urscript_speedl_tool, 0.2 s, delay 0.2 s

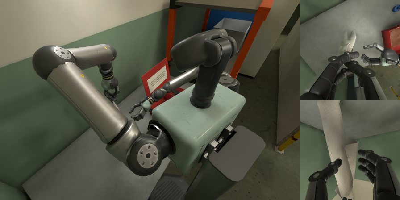R -127 748 646, -79 42 -45, 49 0 -87, 41, tips 0 -30 145, 23 28 147, 0 29 146, -23 29 146. L -228 574 634, 0 100 0, 87 0 49, 0, tips 0 -6 140, 23 12 140, 0 -17 152, -23 6 140. Base. Camera 1016, -1 69 73, 100 1 0

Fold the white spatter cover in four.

speedl(in_tool([0.002, -0.016, 0.068, -0.26, -0.15, -0.11]), a=5) # right
rq_move(173) # right
set_thumb([0.000, 0.000, 0.000]) # right
set_index([0.000, 0.000, 0.000]) # right
set_middle([0.000, 0.000, 0.000]) # right
set_ring([0.000, 0.000, 0.000]) # right
speedl(in_tool([0.000, 0.000, 0.000, 0.00, 0.00, 0.00]), a=5) # left
rq_move(255) # left
set_thumb([0.000, 0.000, 0.000]) # left
set_index([0.000, 0.000, 0.000]) # left
set_middle([0.000, 0.000, 0.000]) # left
set_ring([0.000, 0.000, 0.000]) # left
set_base([0.000, 0.000, 0.00])
